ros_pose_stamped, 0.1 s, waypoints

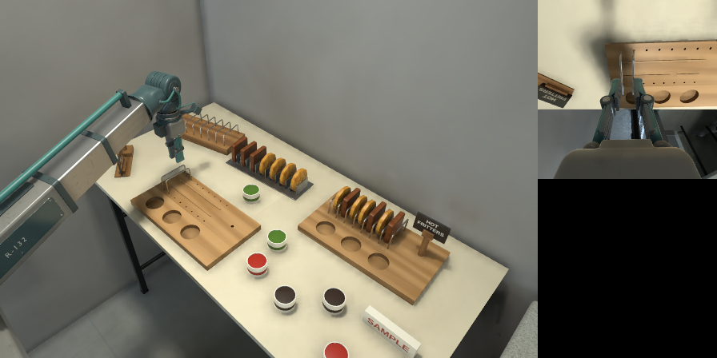R 711 203 909, 0 0 -100, 4 -100 0, 19. Base. Camera 224 -673 1636, 54 54 -65, 70 -71 0
pose: {position: {x: 0.7110, y: 0.2033, z: 0.9094}, orientation: {x: 1.000, y: 0.018, z: 0.000, w: 0.001}}
gripper: {position: 0.0190}
base: {forward: 0.0000, left: 0.0000, turn_left: 0.000}

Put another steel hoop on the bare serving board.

pose: {position: {x: 0.7587, y: 0.2520, z: 0.9141}, orientation: {x: 1.000, y: 0.012, z: -0.001, w: 0.001}}
gripper: {position: 0.0199}
base: {forward: 0.0002, left: 0.0000, turn_left: 0.000}
